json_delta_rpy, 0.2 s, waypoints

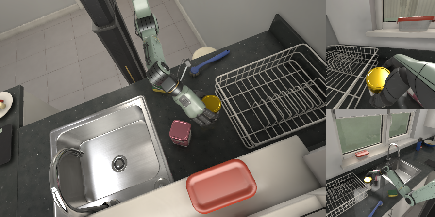R 275 -599 101, 59 9 -80, 16 -99 0, 78, tips 20 7 149, 27 104 150, 5 104 150, -16 104 145. Camera 149 -901 813, -8 43 -90, 97 -16 -17

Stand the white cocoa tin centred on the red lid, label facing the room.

{"arm": {"position": {"x": -0.4, "y": -0.5, "z": -0.3}, "grip": 0.51, "thumb": {"thumb_x": 0.0, "thumb_y": 8.6, "thumb_z": 0.0}, "index": {"index_x": 0.0, "index_y": 2.4, "index_z": 0.0}, "middle": {"middle_x": 0.0, "middle_y": -8.4, "middle_z": 0.0}, "ring": {"ring_x": 0.0, "ring_y": -7.5, "ring_z": 0.0}}}
